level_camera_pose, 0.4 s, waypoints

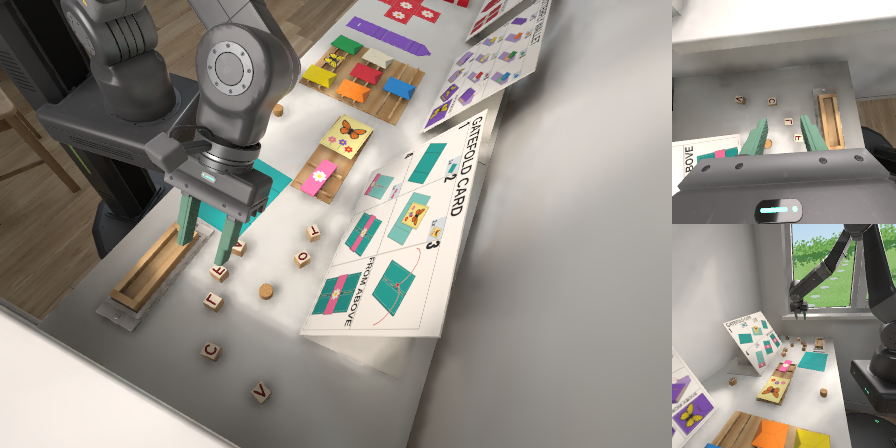R -110 412 202, -24 85 -47, -90 0 44, 46. Base. Camera 622, 13 85 51, 99 -15 0
R472603300476585453410500544046 B500500500

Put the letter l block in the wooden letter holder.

R473628301476585453410500544046
